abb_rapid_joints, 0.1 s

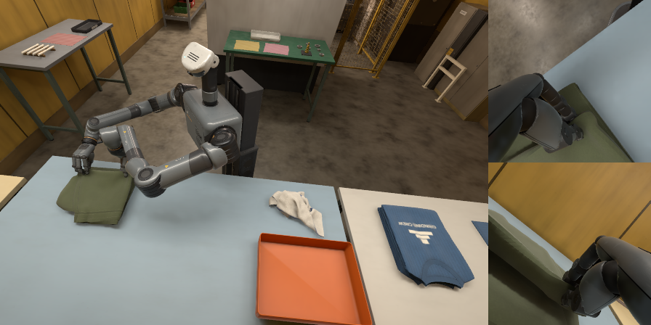R joints 22 53 -19 91 116 -45 -64, 631 -202 71, 32 51 -80, 42 68 60, 2, tips 11 32 123, 24 49 125, 6 52 127, -13 50 122. L joints 79 17 -76 93 79 -87 -31, 465 -102 72, 31 51 -80, 42 69 60, 3, tips 20 -33 124, 24 -53 126, 6 -52 124, -13 -48 120. Torso joints 608. Base. Camera 379 755 959, -39 -55 -74, -86 51 8
T_ROB_R: MoveAbsJ [22.0,52.9,-18.9,91.4,116.3,-44.7,-63.7], vmax, fine, tool0;
T_ROB_R: g_MoveTo 1.9;
T_ROB_R: Set_thumb [11.0,32.4,123.3];
T_ROB_R: Set_index [23.7,49.3,124.6];
T_ROB_R: Set_middle [5.6,52.4,126.9];
T_ROB_R: Set_ring [-12.8,50.1,122.0];
T_ROB_L: MoveAbsJ [78.9,17.1,-75.9,93.4,79.1,-86.9,-30.8], vmax, fine, tool0;
T_ROB_L: g_MoveTo 2.9;
T_ROB_L: Set_thumb [20.3,-33.1,124.0];
T_ROB_L: Set_index [24.0,-53.4,125.8];
T_ROB_L: Set_middle [5.6,-51.5,124.4];
T_ROB_L: Set_ring [-12.7,-47.8,119.8];
Set_torso [607.9];
Set_base [0.0,0.0,0.0];

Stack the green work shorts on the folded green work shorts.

T_ROB_R: MoveAbsJ [20.4,52.2,-17.0,90.3,118.0,-46.6,-66.8], vmax, fine, tool0;
T_ROB_R: g_MoveTo 0.0;
T_ROB_R: Set_thumb [22.0,73.9,102.5];
T_ROB_R: Set_index [21.8,25.7,112.0];
T_ROB_R: Set_middle [5.6,35.9,117.4];
T_ROB_R: Set_ring [-12.1,47.2,120.5];
T_ROB_L: MoveAbsJ [79.3,15.2,-77.0,92.6,78.0,-87.1,-29.4], vmax, fine, tool0;
T_ROB_L: g_MoveTo 0.0;
T_ROB_L: Set_thumb [22.4,-74.4,102.8];
T_ROB_L: Set_index [22.0,-26.0,112.3];
T_ROB_L: Set_middle [5.6,-40.1,118.0];
T_ROB_L: Set_ring [-11.9,-45.2,118.4];
